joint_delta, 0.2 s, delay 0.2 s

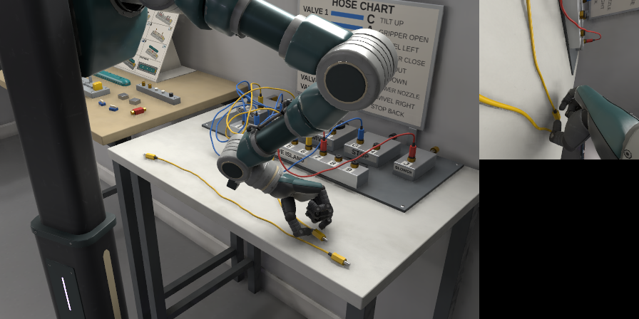R joints -14 74 -66 124 -13 -100 100, 126 -425 11, -36 -58 -73, 85 -53 0, 11, tips 17 29 106, 18 65 107, 7 43 75, -10 40 66, -21 39 60. Torso joints 841. Base. Camera -656 -643 600, 79 39 -46, 43 -90 -2

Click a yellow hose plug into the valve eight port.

R500492499489497505500500t500500499i500499500m500500500r500500500l500500499 B500500500
